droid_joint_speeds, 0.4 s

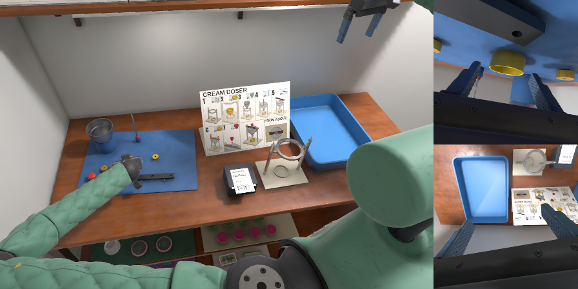R joints 128 65 -93 113 -62 112 -127, 584 -376 599, 0 0 -100, 0 100 0, 110. L joints 81 64 -108 108 21 -40 79, 832 391 43, 76 -6 -64, 8 100 0, 80. Torso joints 715. Base. Camera 16 380 1004, 59 -30 -75, -41 -91 4

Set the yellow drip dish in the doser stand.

[0.00, 0.00, 0.00, 0.00, 0.00, 0.00, 0.00, 0.00, -0.05, -0.02, 0.02, -0.04, -0.05, 0.02, 0.04, 0.27, 0.000, 0.000, 0.000, 0.000]
